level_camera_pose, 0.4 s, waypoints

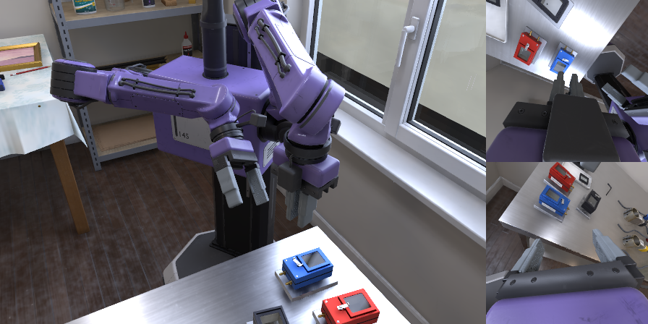R 11 515 621, 31 62 -72, -52 -52 -68, 94. L 95 456 509, 0 100 0, -69 0 72, 14. Camera 630, 0 57 82, 100 0 0
R503629405531562428448448432094 L524614377500600500431500572014

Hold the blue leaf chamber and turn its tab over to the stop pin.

R516636403536541416417473451094 L522623378500600500438500578014
